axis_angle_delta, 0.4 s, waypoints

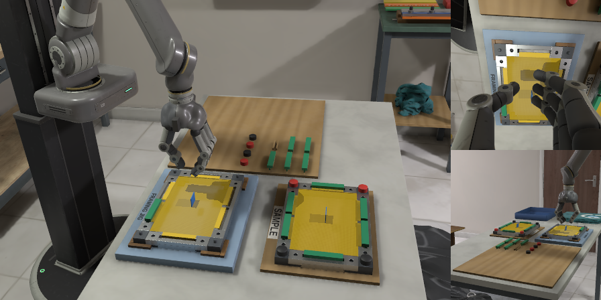R 538 -138 126, 2 0 -100, 96 27 2, 25, tips 0 -25 176, 30 23 178, 0 24 178, -30 24 178. Camera 1164 -1023 782, -43 75 -50, 88 48 -5

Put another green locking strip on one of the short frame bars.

position: 5.4 13.9 -0.1; rotation: 0.54 -0.77 0.34 1.0; gripper: 2.5; thumb: 0.0 0.0 0.0; index: 0.0 0.0 0.0; middle: 0.0 0.0 0.0; ring: 0.0 0.0 0.0
